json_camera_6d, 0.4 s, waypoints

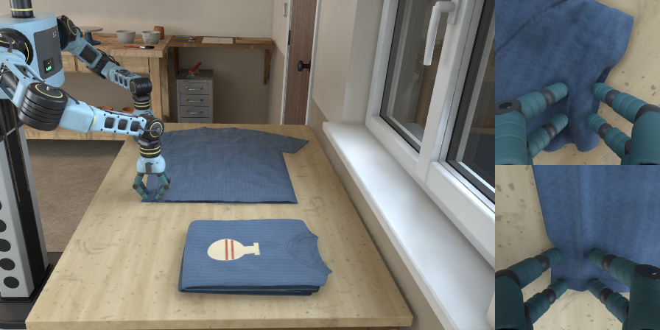R -295 90 1362, -4 91 41, 100 2 5, 25, tips 19 -23 130, 19 18 129, -19 18 129, -19 -19 129. L -419 -103 1777, -3 91 41, -82 21 -54, 24, tips 19 22 130, 19 -18 129, -19 -18 129, -19 18 129. Base. Camera 1450, 3 -91 -41
{"right": {"position": [-0.295, 0.090, 1.362], "rotation": [-0.037, -0.410, 0.911, 0.999, 0.018, 0.048], "gripper": 0.025, "thumb": [0.019, -0.023, 0.130], "index": [0.019, 0.018, 0.129], "middle": [-0.019, 0.018, 0.129], "ring": [-0.019, -0.019, 0.129]}, "left": {"position": [-0.419, -0.103, 1.777], "rotation": [0.578, 0.352, -0.736, -0.815, 0.214, -0.538], "gripper": 0.024, "thumb": [0.019, 0.022, 0.130], "index": [0.019, -0.018, 0.129], "middle": [-0.019, -0.018, 0.129], "ring": [-0.019, 0.018, 0.129]}, "base": [0.000, 0.000, 0.000]}

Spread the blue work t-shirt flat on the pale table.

{"right": {"position": [-0.295, 0.091, 1.363], "rotation": [-0.048, -0.419, 0.906, 0.998, 0.013, 0.059], "gripper": 0.051, "thumb": [0.019, -0.032, 0.131], "index": [0.019, 0.035, 0.132], "middle": [-0.019, 0.035, 0.131], "ring": [-0.019, -0.033, 0.132]}, "left": {"position": [-0.419, -0.103, 1.778], "rotation": [0.579, 0.359, -0.732, -0.814, 0.215, -0.539], "gripper": 0.048, "thumb": [0.019, 0.034, 0.132], "index": [0.019, -0.031, 0.131], "middle": [-0.019, -0.034, 0.132], "ring": [-0.019, 0.033, 0.131]}, "base": [0.000, 0.000, 0.000]}
